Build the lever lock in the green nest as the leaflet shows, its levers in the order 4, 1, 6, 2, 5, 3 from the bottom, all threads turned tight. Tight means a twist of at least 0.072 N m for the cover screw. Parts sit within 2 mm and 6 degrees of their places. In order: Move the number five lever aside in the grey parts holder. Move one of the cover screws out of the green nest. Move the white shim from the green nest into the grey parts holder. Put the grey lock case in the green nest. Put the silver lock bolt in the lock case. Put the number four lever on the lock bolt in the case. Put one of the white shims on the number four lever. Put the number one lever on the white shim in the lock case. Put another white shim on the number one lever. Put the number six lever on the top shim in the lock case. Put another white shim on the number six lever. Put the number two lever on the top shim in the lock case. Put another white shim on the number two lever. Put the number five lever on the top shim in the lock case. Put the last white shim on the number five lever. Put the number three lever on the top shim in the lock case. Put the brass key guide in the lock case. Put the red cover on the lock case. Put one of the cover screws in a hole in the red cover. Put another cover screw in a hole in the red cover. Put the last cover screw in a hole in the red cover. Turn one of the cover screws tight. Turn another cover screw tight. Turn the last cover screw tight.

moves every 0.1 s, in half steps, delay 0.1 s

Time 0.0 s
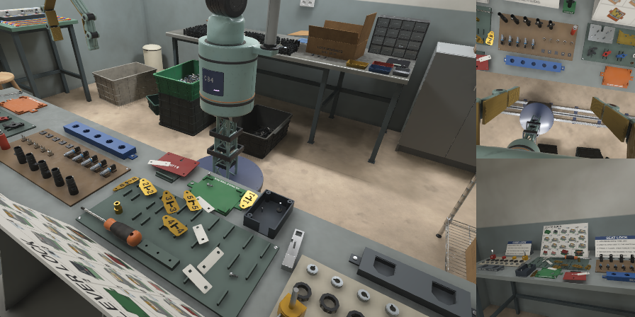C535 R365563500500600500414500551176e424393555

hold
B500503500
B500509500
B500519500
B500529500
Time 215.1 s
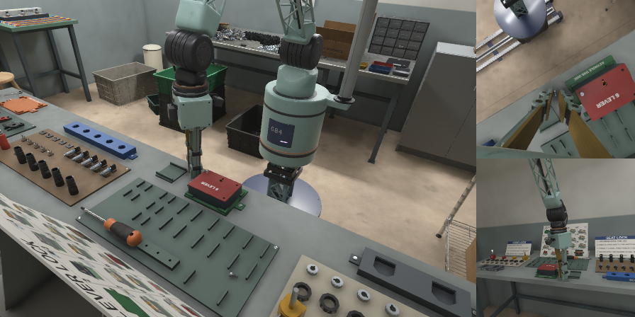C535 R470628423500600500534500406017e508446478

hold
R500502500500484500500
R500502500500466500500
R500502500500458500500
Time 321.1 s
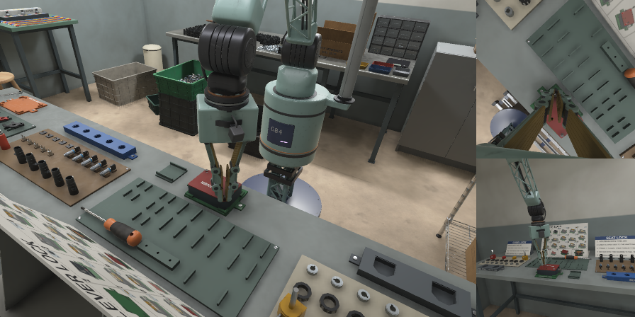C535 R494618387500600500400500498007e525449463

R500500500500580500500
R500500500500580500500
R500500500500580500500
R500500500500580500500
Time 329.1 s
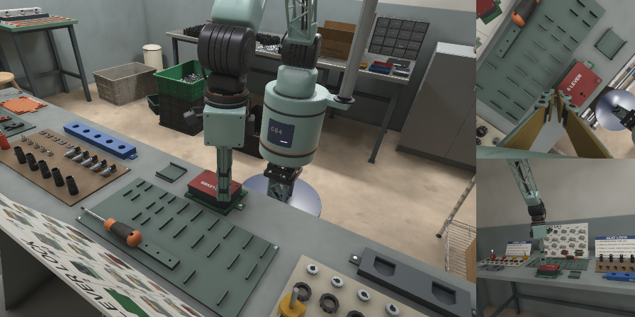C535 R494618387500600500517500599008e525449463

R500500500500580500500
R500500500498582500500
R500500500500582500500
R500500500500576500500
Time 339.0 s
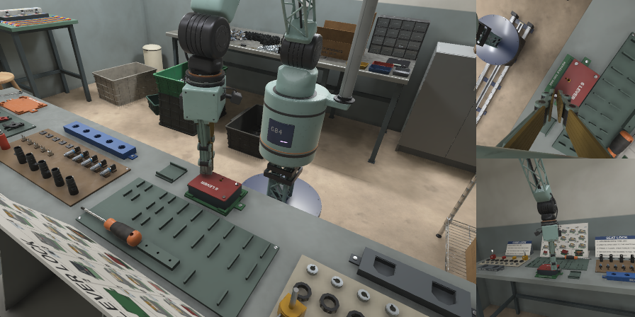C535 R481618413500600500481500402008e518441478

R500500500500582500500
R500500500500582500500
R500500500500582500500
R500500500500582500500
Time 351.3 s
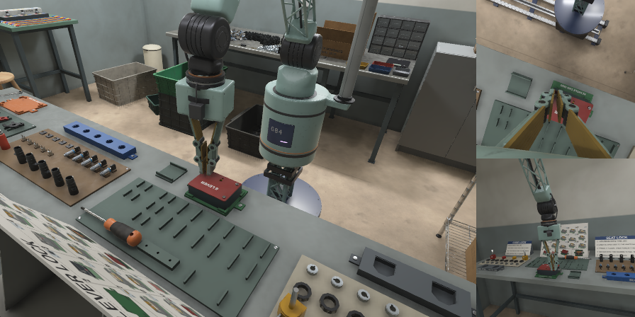C535 R481618413500600500597500477007e518442478

R500496500500422500500
R500496500500420500500
R500496500498420500500
R500498500500420500500
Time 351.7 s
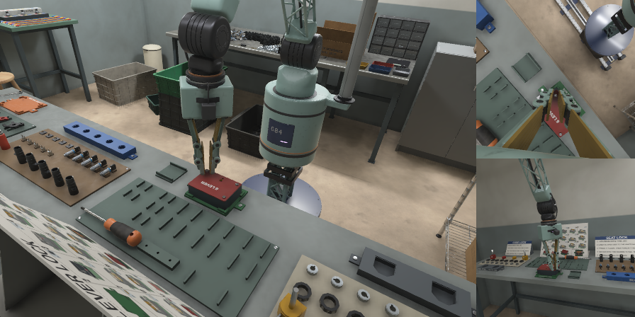C535 R481617413500600500594500535015e518441478

R500500502500420500500
R500500500500420500500
R500500500500420500500
R500500498500420500500
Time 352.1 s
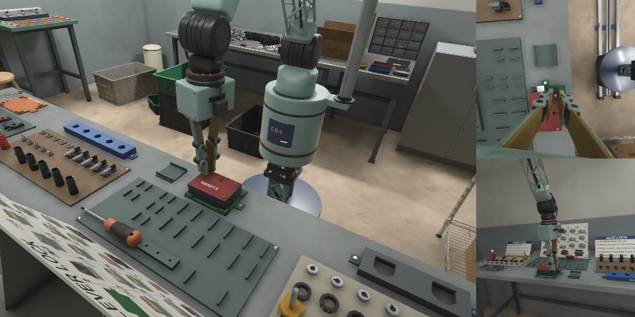C535 R481617413500600500557500582015e518441478

R500500500500420500500
R500500502500420500500
R500500500500420500500
R500500500500420500500
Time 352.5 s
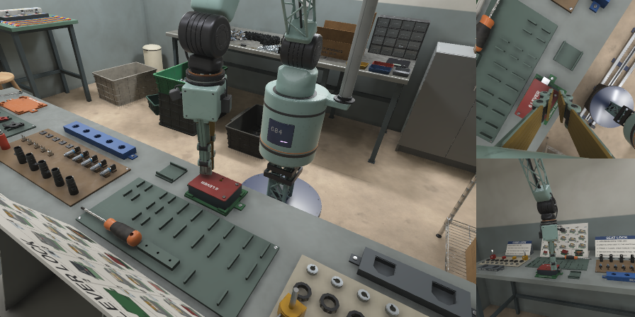C535 R481617413500600500500500600015e518441478

R500500500500420500500
R500500500500420500500
R500500500500420500500
R500500500500420500500
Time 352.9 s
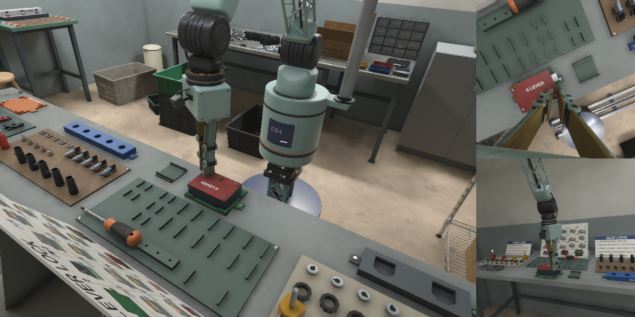C535 R481617413500600500443500582015e518441478

R500500500500420500500
R500500500500420502500
R500500500500420502500
R500500500500422500500
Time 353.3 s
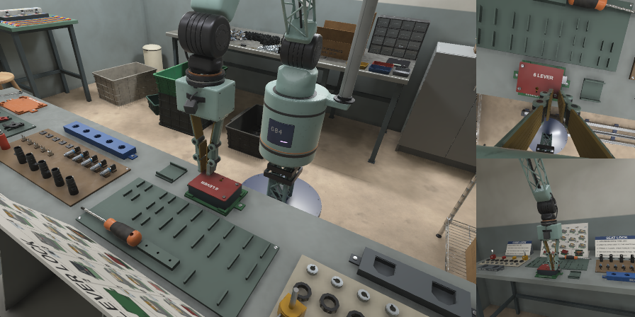C535 R481617413500600500406500535015e518441478

R500500500500420500500
R500500500500420500500
R500500500500420500500
R500500500500420500500
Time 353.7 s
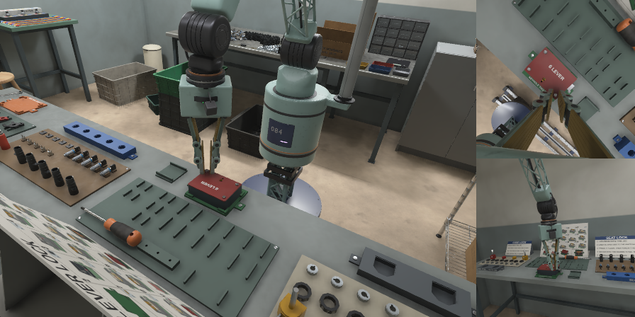C535 R481617413500600500403500476015e518441478

R500500500500420500500
R500500500500420500500
R500500500500420500500
R500500500500422502500
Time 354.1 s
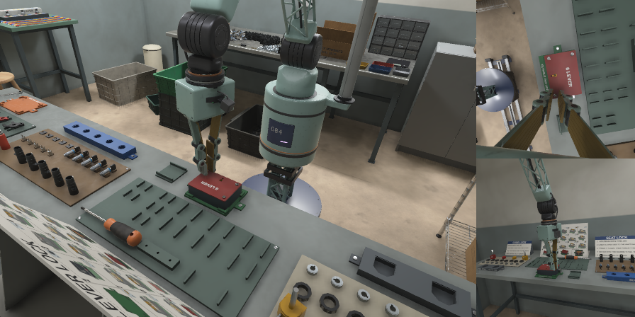C535 R481617413500600500429500430015e518441478

R500500500500420502500
R500500500500420500500
R500500500500420500500
R500500500500420500500
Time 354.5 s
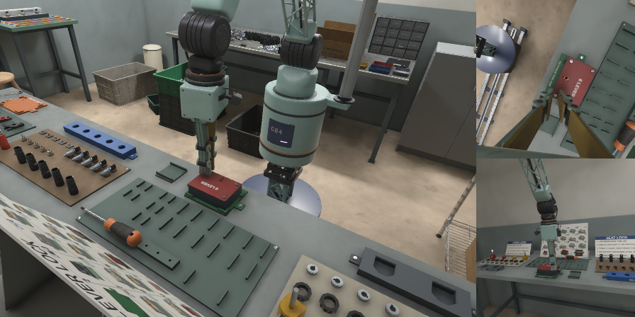C535 R481617413500600500488500401015e518441478

R500500500500420500500
R500500500500420500500
R500500500500420500500
R500502500500420500500
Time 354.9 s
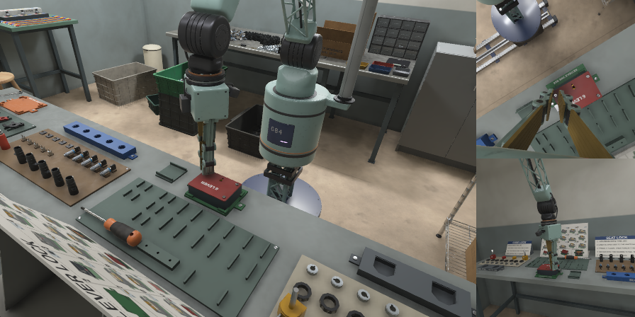C535 R481617413500600500547500412015e518441478

R500502500500426500485
R500502500500474500500
R500500500500538500500
R500500500500574500500
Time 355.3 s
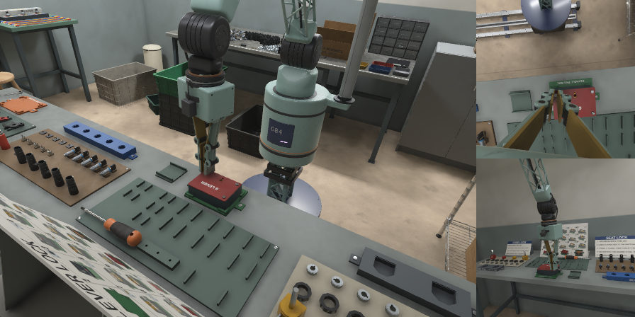C535 R481617413500600500562500422007e518441478

R500500500500582500500
R500500500500582500500
R500500500500580500500
R500500500500578500500
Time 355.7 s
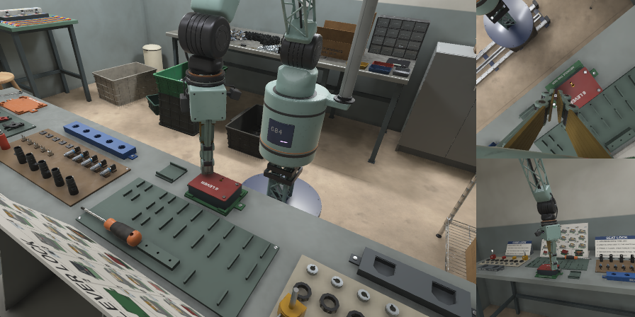C535 R481617413500600500506500400007e518441478

R500500500500580500500
R500500500500580500500
R500500500500580500500
R500500500500580500500
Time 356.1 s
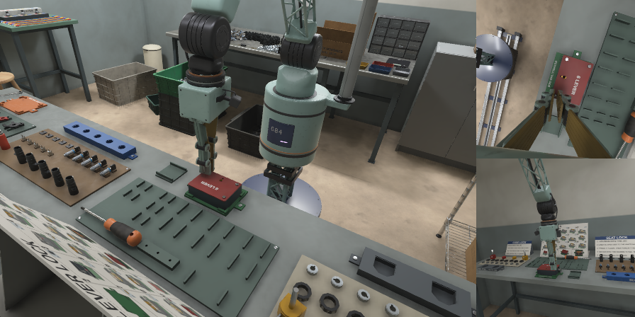C535 R481618413500600500448500415007e518441478

R500500500500580500500
R500500500500580500500
R500500500500580500500
R500500500500580500500
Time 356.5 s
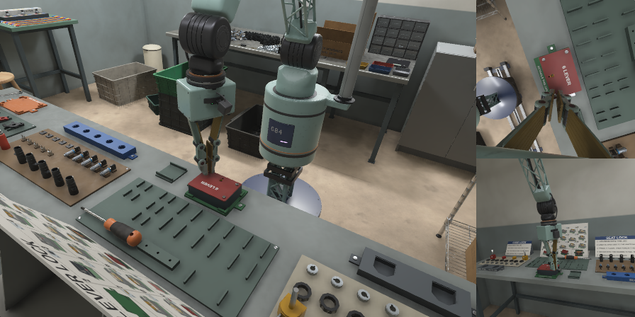C535 R481618413500600500408500460007e518441478

R500500500500580500500
R500500500500580500500
R500500500498580500500
R500500500498578500500
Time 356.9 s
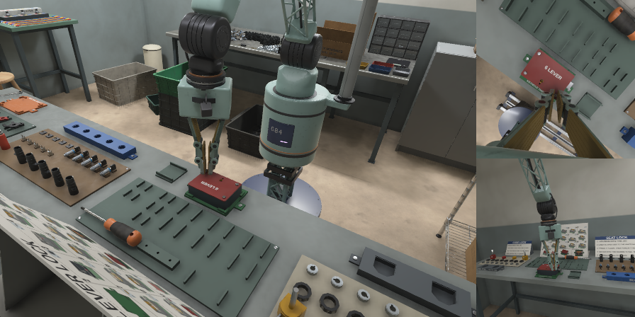C535 R481618413500600500401500512007e518441478

R500500500500578500500
R500500500502580498500
R500500500500580498500
R500500500498582500500
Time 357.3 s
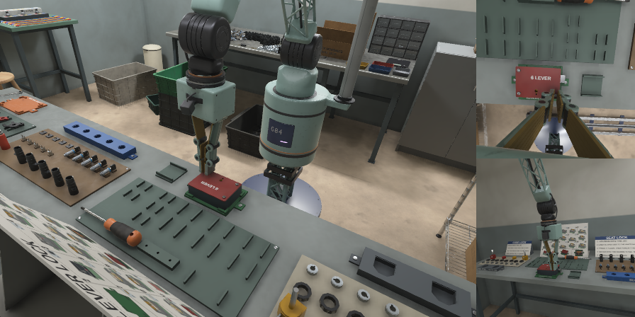C535 R481618413500600501425500566007e518442478

R500500500498580502500
R500500500500580500500
R500500500500580498500
R500500500500580498500
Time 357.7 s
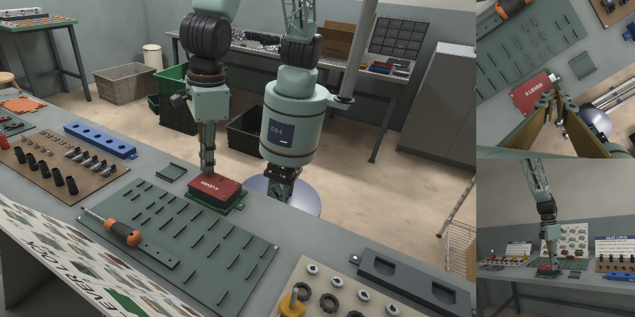C535 R481618413500600500483500599007e518441478

R500500500500580500500
R500500500500580502500
R500500500500580500500
R500498500500580500500
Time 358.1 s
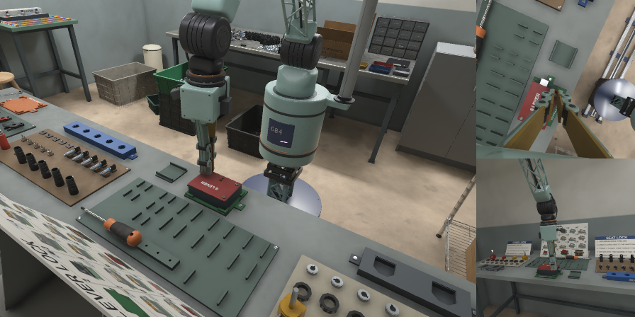C535 R481618413499600500542500591007e518441478

R500498500500580500500
R500498500500580500500
R500498500500580500500
R500498500498580500500
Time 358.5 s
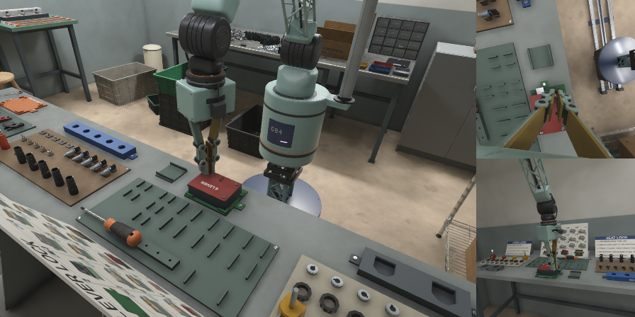C535 R481618413500600500586500550007e518441478

R500498500498580500500
R500498500500580500500
R500498500502580500500
R500498500500578500500
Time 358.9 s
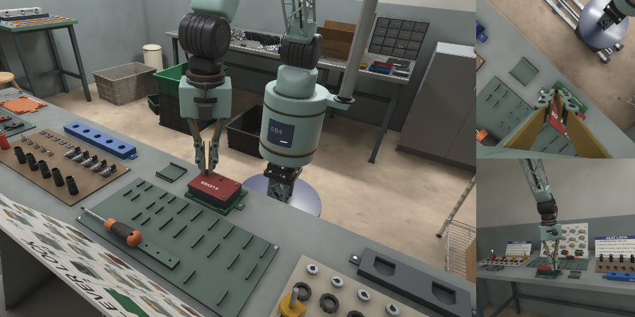C535 R481618413500600500600500500007e518441478

R500498500498558500500
R500498500498526500500
R500498500500506500500
hold
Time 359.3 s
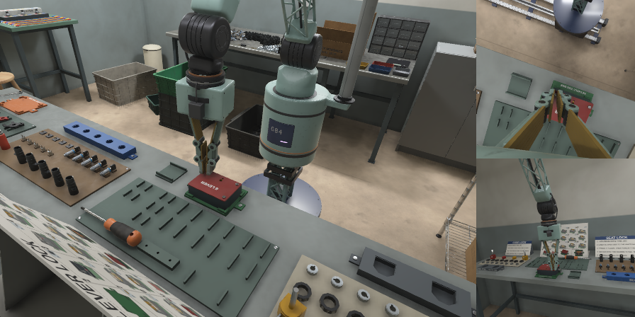C535 R481618413500600500594500466007e518441478

R500498500500500500510
R500498500500478500507
R500498500500446500500
R500500500500426500500
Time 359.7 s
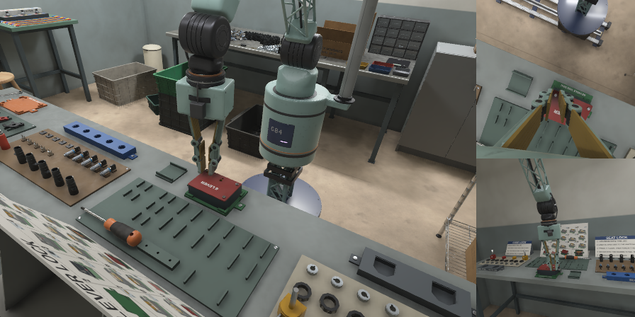C535 R481617413500600500599500484016e518441478

R500502500500420500500
R500502500502420500500
R500500500502420500500
R500500500500420500500
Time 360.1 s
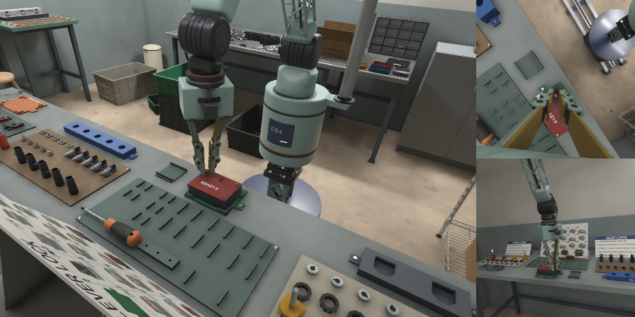C535 R481618413500600500590500543015e518441478

R500500502500420500500
R500500500500420500500
R502500500500420500500
R500500500500420500500
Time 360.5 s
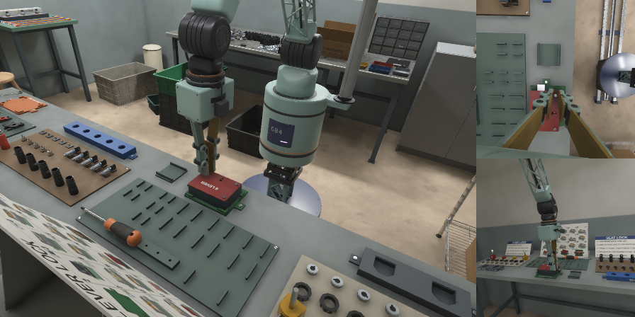C535 R481617413500600500549500587015e518441478

R500500500500420500500
R500500500500420500500
R500500500500420500500
R500500500500420500500
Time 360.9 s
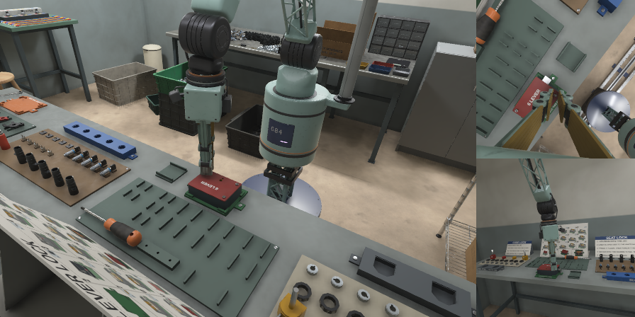C535 R481618413500600500498500600015e518441478

R500500500500422500500
R500500500500420500500
R500500500500420500500
R500500500500420500500
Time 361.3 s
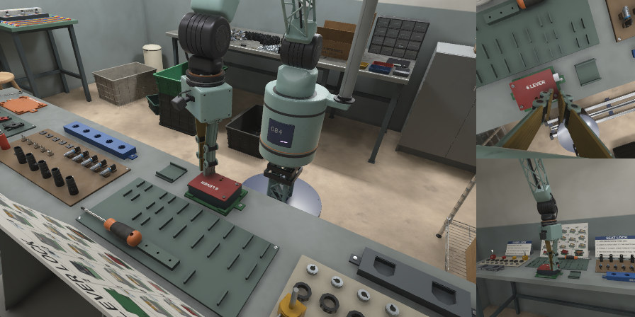C535 R481618413500600500436500577014e518441478

R500500500500420500500
R500500500500420500500
R500500500500420500500
R500500500500420500500
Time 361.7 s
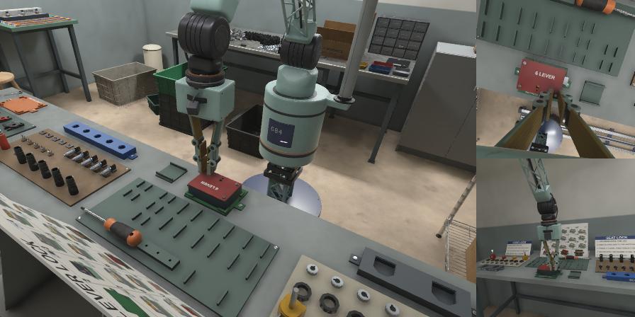C535 R481618413500600500406500534014e517441478

R500500500500420502500
R500500500500420502500
R500500500500420500500
R500500500500420500500
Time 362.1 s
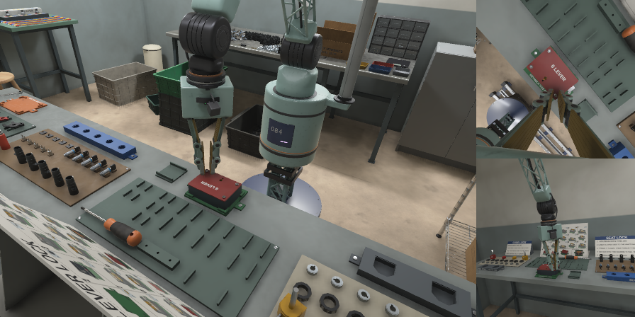C535 R481618413500600500406500467015e518441478

R500500500500420500500
R500498500500420500500
R498500500500420500500
R500500500500420500500
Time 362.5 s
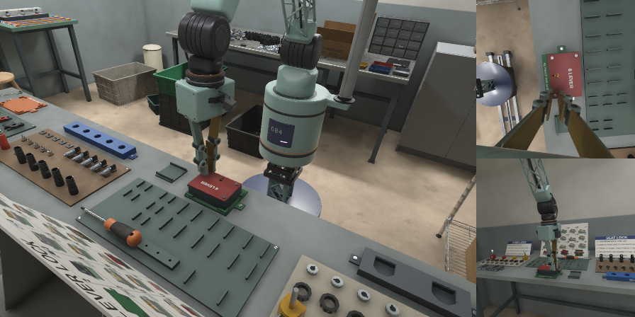C535 R481617413500600500435500424015e518441478

R500500500500420500500
R500500500500420500500
R500500500500420500500
R500500500500420500500
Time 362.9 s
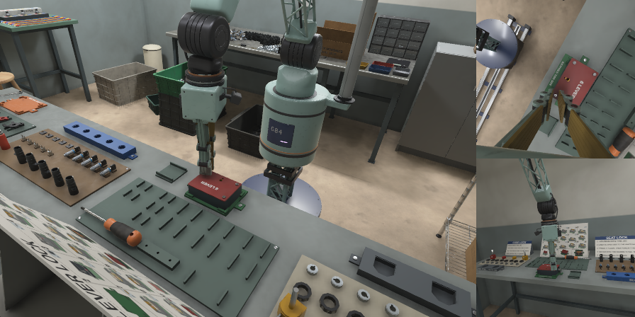C535 R481617413500600500498500400015e517441478

R500500500500420500500
R500500500500420500500
R500502500500420500500
R502502500500420500500
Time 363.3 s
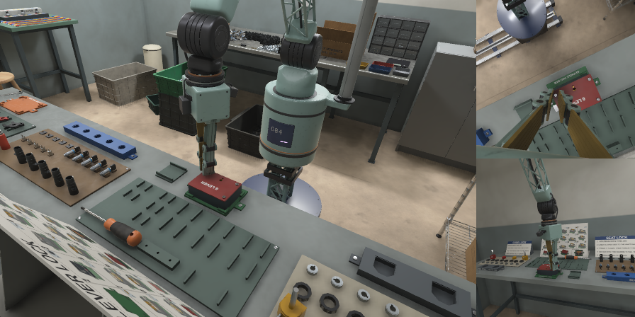C535 R481617413500600500549500413014e517441478

R502502500500450500486
R500502500500514500500
R498500500500564500500
R500500500500580500500
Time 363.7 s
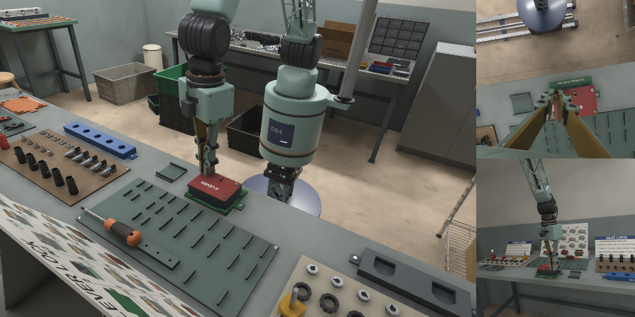C535 R481618413500600500555500416008e517442478

R500500500500582502500
R500500500500582500500
R500500500500580500500
R500500500500580500500
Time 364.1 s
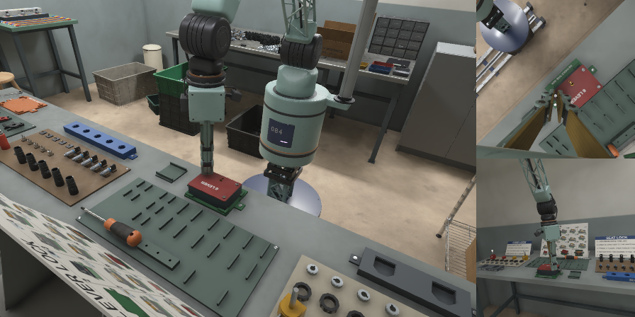C535 R481618413500600500497500400007e517442478

R500500500500580500500
R500500500500580500500
R500500500500580500500
R500500500500580500500
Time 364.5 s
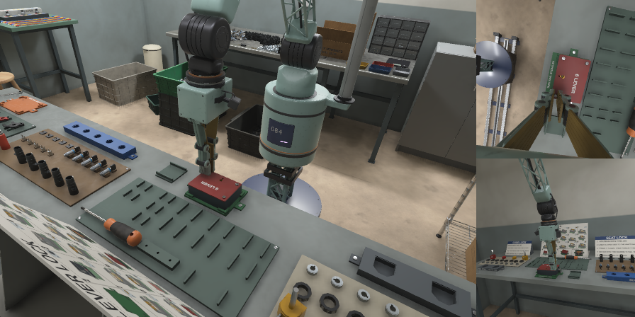C535 R481618413500600500440500420007e518442478

R500500500500580500500
R500500500500580500500
R500500500500580500500
R500500500500580500500
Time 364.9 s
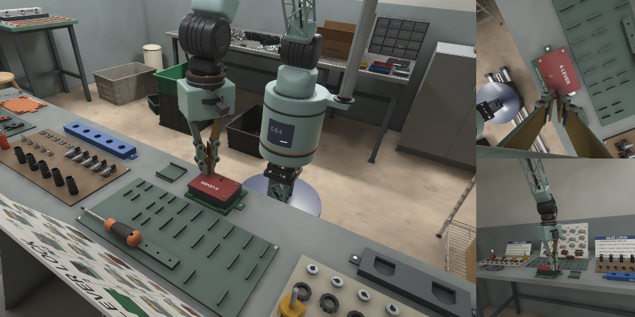C535 R481618413500600500405500468007e518442477

R500500502498580500500
R500500502498580500500
R500500500500580500500
R500500500502580500500
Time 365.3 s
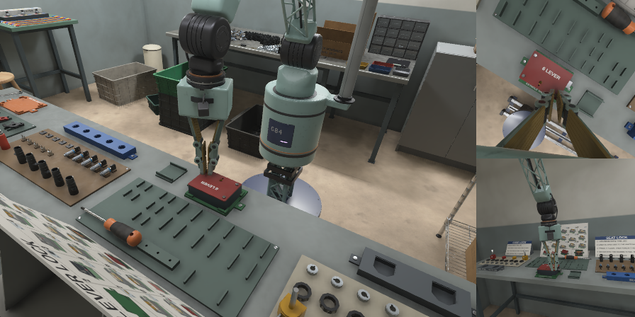C535 R481618413500600499404500528007e518441478

R500500500500580498500
R500500500498580500500
R500500500500580500500
R500500500500580500500
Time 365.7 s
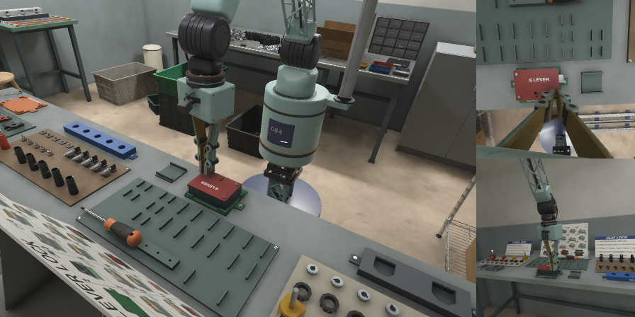C535 R481618413499600500437500577007e518442478

R500500500500580500500
R500500500498580500500
R500500500500580500500
R500500500500580500500
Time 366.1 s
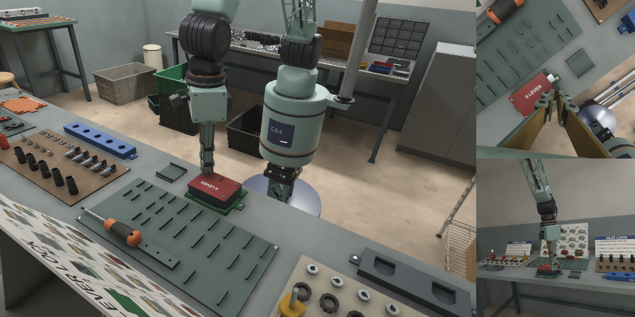C535 R481618413500600500492500600007e518442478

R500500500500580500500
R500500500498580500500
R500500500500580500500
R500500500500580500500
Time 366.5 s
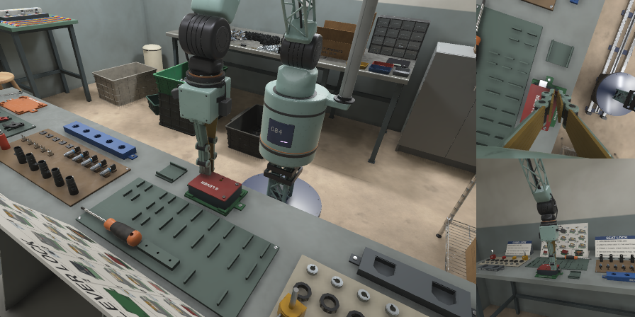C535 R481618413500600500550500586007e518442478

R500500500500580500500
R500500500498580500500
R500500500500580500500
R500500500500580500500
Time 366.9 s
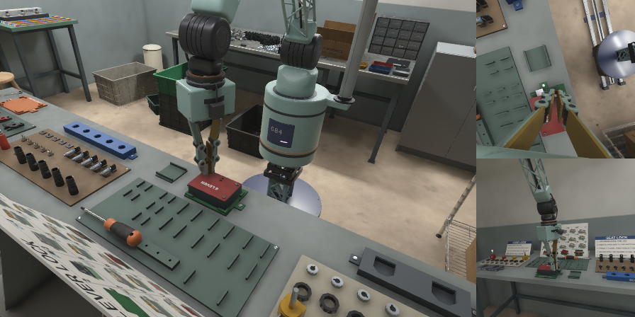C535 R481618413500600500590500543007e518442478

R500500500500580500500
R500500500500580500500
R500500500500582500500
R500500500500570500500
